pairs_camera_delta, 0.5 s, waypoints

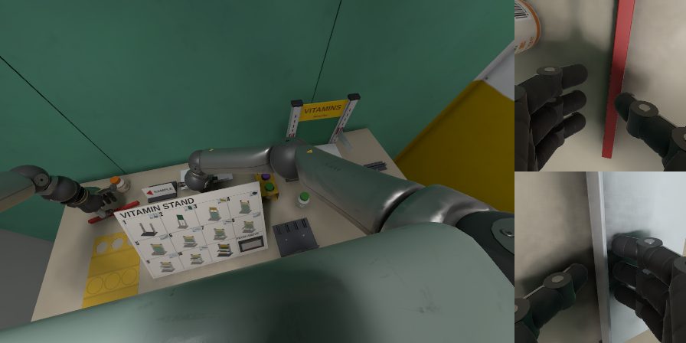R -221 52 867, -10 12 99, -23 -97 9, 20, tips 0 -19 145, 23 18 147, 0 18 147, -23 18 146. L -595 139 776, -9 38 92, 44 85 -30, 22, tips 0 21 145, 23 -19 146, 0 -19 146, -23 -19 146. Base. Camera 785, 0 -54 -84

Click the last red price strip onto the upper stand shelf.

R: position x=+0 y=+0 z=+0 rotation rx=+0.3 ry=+0.2 rz=+0.2 grip=-14 thumb thumb_x=+0 thumb_y=+6 thumb_z=+0 index index_x=+0 index_y=-8 index_z=+0 middle middle_x=+0 middle_y=-8 middle_z=-1 ring ring_x=+0 ring_y=-8 ring_z=+0 | L: position x=-1 y=+0 z=+0 rotation rx=+0.2 ry=+0.0 rz=+0.0 grip=+1 thumb thumb_x=+0 thumb_y=+0 thumb_z=+0 index index_x=+0 index_y=+0 index_z=+0 middle middle_x=+0 middle_y=+0 middle_z=+0 ring ring_x=+0 ring_y=+0 ring_z=+0 | base forward=+0 left=+0 turn_left=+0.0
